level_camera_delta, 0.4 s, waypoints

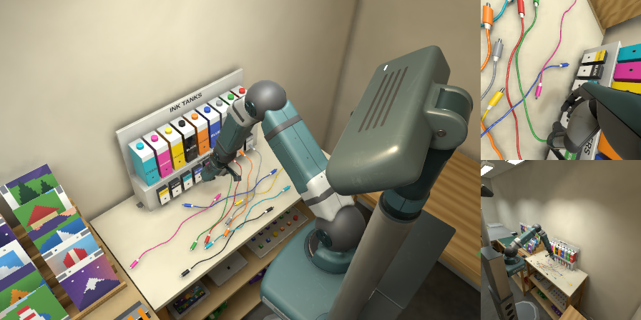R -71 1118 945, 33 79 52, -89 44 -11, 14, tips 17 26 106, 17 67 108, 6 43 74. Base. Camera 1197, 0 74 68, 100 -1 0

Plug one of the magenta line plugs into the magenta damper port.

R495519474499540532501t500500500i500500500m500500500 B500500500
